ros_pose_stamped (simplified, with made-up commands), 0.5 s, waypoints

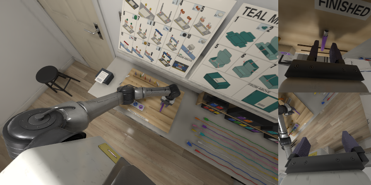R 299 -330 596, 0 0 -100, -39 -92 0, 94. L 483 -19 60, -32 -4 -95, 14 -99 0, 34. Base. Head 37 69. Camera 204 34 814, 29 22 -93, 60 -80 0
right_pose: {position: {x: 0.2994, y: -0.3300, z: 0.5958}, orientation: {x: 0.980, y: -0.200, z: 0.000, w: 0.002}}
right_gripper: {position: 0.0940}
left_pose: {position: {x: 0.4827, y: -0.0192, z: 0.0605}, orientation: {x: 0.984, y: 0.068, z: -0.164, w: 0.012}}
left_gripper: {position: 0.0338}
base: {forward: 0.0000, left: 0.0000, turn_left: 0.000}
head: {pan: 0.645, tilt: 1.201}

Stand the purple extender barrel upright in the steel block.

right_pose: {position: {x: 0.2996, y: -0.3300, z: 0.5959}, orientation: {x: 0.980, y: -0.200, z: 0.000, w: 0.001}}
left_pose: {position: {x: 0.4829, y: -0.0174, z: 0.0379}, orientation: {x: 0.984, y: 0.079, z: -0.162, w: 0.013}}
base: {forward: 0.0000, left: 0.0001, turn_left: 0.000}
